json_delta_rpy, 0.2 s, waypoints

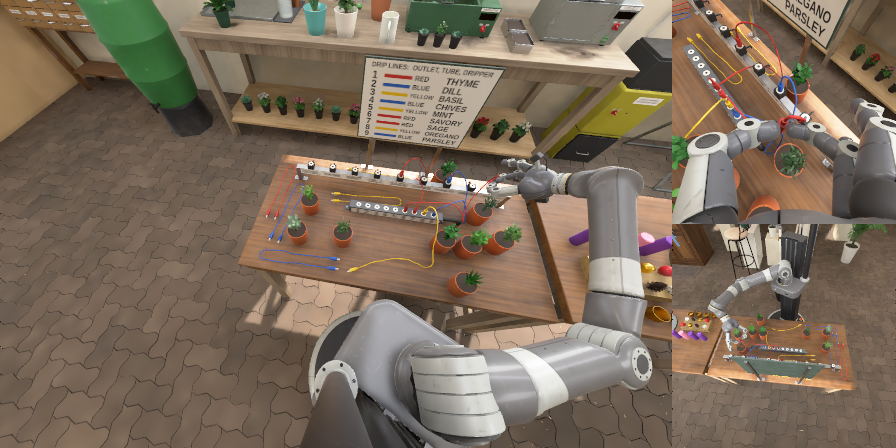R 743 33 229, 24 69 -68, 96 -29 4, 6, tips 0 -17 158, 30 94 176, 0 12 161, -30 94 176. Base. Head 35 61. Camera -6 194 857, 40 28 -87, 57 -82 0

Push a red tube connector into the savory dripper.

{"arm": {"position": {"x": 20.2, "y": 8.2, "z": -44.0}, "rotation": {"roll": 1.8, "pitch": -0.8, "yaw": -1.7}, "grip": 0.00, "thumb": {"thumb_x": 0.0, "thumb_y": 15.5, "thumb_z": -11.0}, "index": {"index_x": 0.0, "index_y": 0.1, "index_z": 0.4}, "middle": {"middle_x": 0.0, "middle_y": -23.5, "middle_z": -15.5}, "ring": {"ring_x": 0.0, "ring_y": -0.7, "ring_z": 0.9}}}
